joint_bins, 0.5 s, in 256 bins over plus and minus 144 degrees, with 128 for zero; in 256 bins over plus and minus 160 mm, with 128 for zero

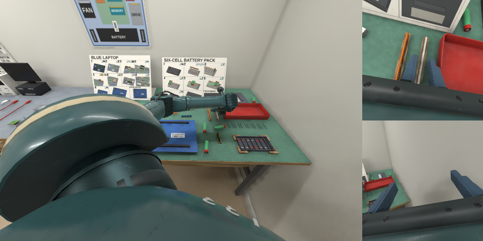R joints 30 126 -12 139 23 -12 -91, 431 -263 435, 93 35 -11, 37 -89 28, 110. L joints 58 43 -64 77 -155 82 84, 615 410 36, 42 53 -74, 78 -62 -1, 22. Torso joints 355. Base. Head 53 42. Camera 80 67 489, 44 59 -67, 80 -60 0

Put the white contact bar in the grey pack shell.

128 128 128 128 128 128 128 255 130 128 125 127 129 127 129 1 128 128 128 128 128 128
